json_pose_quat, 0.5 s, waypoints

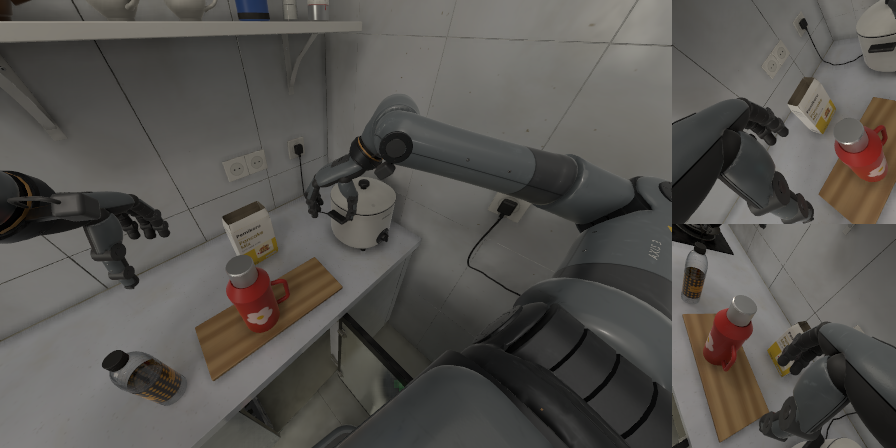R 459 -236 365, -1 1 -100, 71 71 0, 60, tips 17 8 123, 27 85 125, 6 85 124, -16 85 121. L 467 94 417, 0 0 -100, -94 33 0, 80, tips 17 2 124, 28 -94 125, 6 -95 125, -17 -95 121. Base. Camera 122 -43 679, 64 -38 -67, -51 -86 0
{"right": {"position": [0.459, -0.236, 0.365], "rotation": [0.005, -0.383, -0.924, -0.001], "gripper": 0.060, "thumb": [0.017, 0.008, 0.123], "index": [0.027, 0.085, 0.125], "middle": [0.006, 0.085, 0.124], "ring": [-0.016, 0.085, 0.121]}, "left": {"position": [0.467, 0.094, 0.417], "rotation": [0.001, 0.579, -0.816, 0.002], "gripper": 0.080, "thumb": [0.017, 0.002, 0.124], "index": [0.028, -0.094, 0.125], "middle": [0.006, -0.095, 0.125], "ring": [-0.017, -0.095, 0.121]}, "base": [0.000, 0.000, 0.000]}

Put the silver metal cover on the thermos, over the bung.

{"right": {"rotation": [0.001, -0.380, -0.925, 0.001], "index": [0.027, 0.086, 0.125]}, "left": {"position": [0.461, 0.110, 0.437], "rotation": [-0.002, 0.579, -0.815, -0.002], "index": [0.028, -0.095, 0.125], "ring": [-0.017, -0.096, 0.121]}}
